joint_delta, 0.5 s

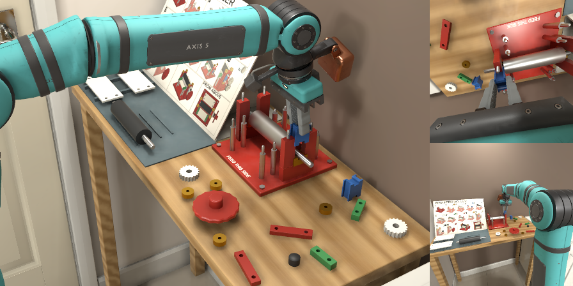R joints 11 5 90 1 74 -5, 742 -133 133, 17 -2 -98, 11 99 0, 20. Base. Camera -31 -902 837, 49 66 -57, 81 -59 0

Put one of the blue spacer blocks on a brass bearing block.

R501500515500485499489 B500500500
